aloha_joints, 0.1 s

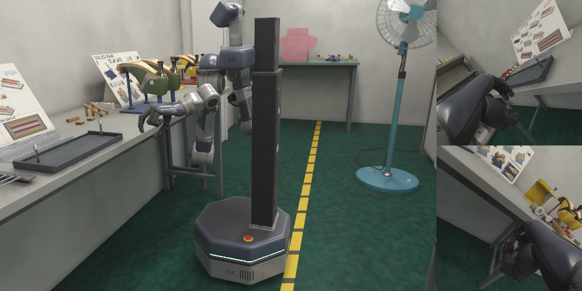R joints 21 -21 97 134 95 -114 -53, 147 -363 787, 34 -3 -94, 93 -9 34, 10, tips 18 29 107, 18 63 108, 6 45 63, -10 43 56, -22 42 51. L joints 93 29 17 121 57 -101 -32, 174 585 895, 44 37 -82, -63 -53 -57, 35, tips 15 -22 124, 24 -72 125, 7 -72 125, -10 -40 66, -21 -39 60. Torso joints 387. Base. Camera -396 1522 1203, 31 -89 -32, -95 -32 -3
[1.619, 0.510, 0.294, 2.105, 0.999, -1.754, -0.564, 0.36, 0.015, -0.022, 0.124, 0.024, -0.072, 0.125, 0.007, -0.072, 0.125, -0.010, -0.040, 0.066, -0.021, -0.039, 0.060, 0.373, -0.362, 1.693, 2.335, 1.656, -1.982, -0.928, 0.10, 0.018, 0.029, 0.107, 0.018, 0.063, 0.108, 0.006, 0.045, 0.063, -0.010, 0.043, 0.056, -0.022, 0.042, 0.051, 0.387, 0.000, 0.000, 0.000]

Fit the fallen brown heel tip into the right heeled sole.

[1.620, 0.495, 0.292, 2.104, 1.001, -1.742, -0.575, 0.37, 0.015, -0.022, 0.124, 0.024, -0.072, 0.125, 0.007, -0.072, 0.125, -0.010, -0.040, 0.066, -0.021, -0.039, 0.060, 0.403, -0.340, 1.671, 2.330, 1.639, -2.002, -0.946, 0.00, 0.017, 0.033, 0.105, 0.019, 0.057, 0.105, 0.006, 0.045, 0.063, -0.010, 0.043, 0.056, -0.021, 0.041, 0.051, 0.411, 0.000, 0.000, 0.000]
